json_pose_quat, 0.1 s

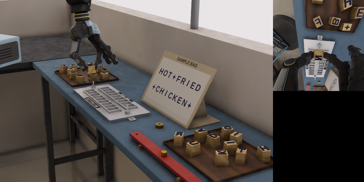R 559 -92 107, -6 -20 -98, 87 -48 4, 24, tips 0 -25 175, 30 100 174, 0 23 178, -30 100 174. Camera -701 -1039 535, 82 47 -33, 50 -87 0
{"arm": {"position": [0.559, -0.092, 0.107], "rotation": [0.069, 0.858, 0.504, -0.078], "gripper": 0.024, "thumb": [0.000, -0.025, 0.175], "index": [0.030, 0.100, 0.174], "middle": [0.000, 0.023, 0.178], "ring": [-0.030, 0.100, 0.174]}}

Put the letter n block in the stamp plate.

{"arm": {"position": [0.517, -0.125, 0.105], "rotation": [0.067, 0.866, 0.489, -0.083], "gripper": 0.009, "thumb": [0.000, -0.013, 0.172], "index": [0.030, 0.095, 0.176], "middle": [0.000, 0.005, 0.171], "ring": [-0.030, 0.095, 0.176]}}
